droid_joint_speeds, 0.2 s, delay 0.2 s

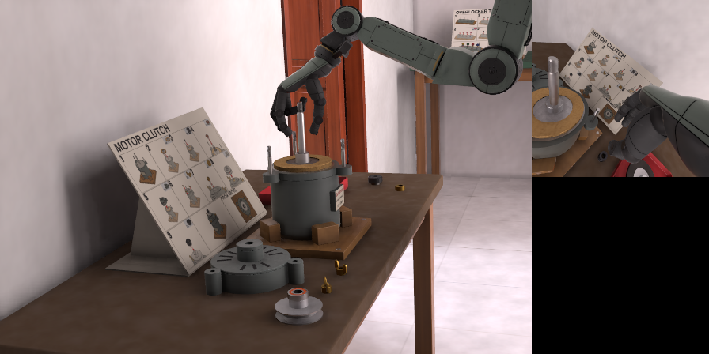R joints -14 9 106 18 -82 -16, 565 208 218, -8 10 -99, 82 57 -1, 39, tips 19 27 148, 30 85 150, 8 85 150, -13 48 79. Torso joints 758. Camera -480 1599 539, 62 -75 -24, -78 -63 -7

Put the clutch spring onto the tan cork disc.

[0.01, -0.07, -0.56, -0.07, 0.67, -0.27, 0.66, 0.000, 0.000, 0.000, 0.000, 0.000, 0.000, 0.000, 0.000, 0.000, 0.000, 0.000, 0.000, 0.000]
